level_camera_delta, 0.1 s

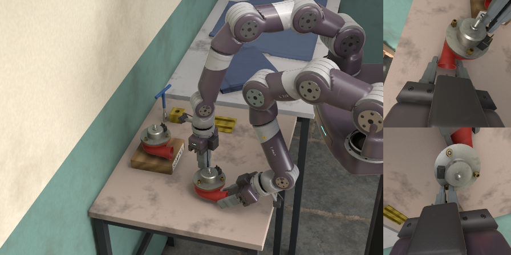R 7 1189 1439, 1 100 0, -57 0 -82, 9. L 68 1242 1337, -74 61 27, 35 0 94, 46. Base. Camera 1269, -2 59 81, 100 3 0

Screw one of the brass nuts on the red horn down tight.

R504500503500550501491 L500501500500500500492 B500500500
